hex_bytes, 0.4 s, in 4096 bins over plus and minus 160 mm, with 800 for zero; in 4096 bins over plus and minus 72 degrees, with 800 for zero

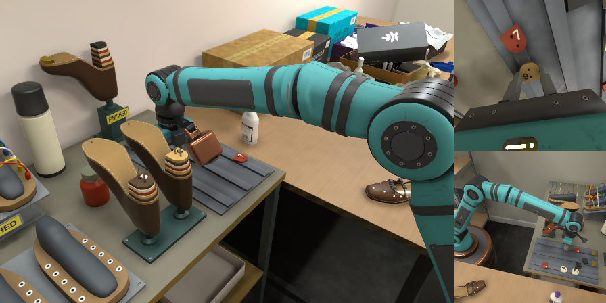R -127 585 782, 0 100 0, 77 0 64, 36. Base. Camera 622, 2 57 82, 100 -3 0

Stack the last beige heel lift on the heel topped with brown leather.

7F18243FE7FB7FF859BED800800800
